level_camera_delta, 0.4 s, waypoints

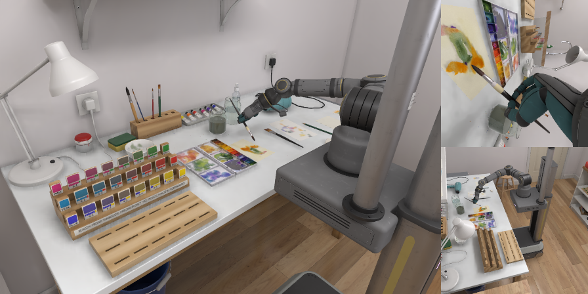R 98 545 1180, -40 76 51, -78 1 -63, 0, tips 15 29 90, 16 46 92, 5 37 54. Base. Camera 634, 1 49 87, 100 -2 0

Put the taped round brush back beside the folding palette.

R424533449463516456500t500503499i500497498m500500499 B500500500
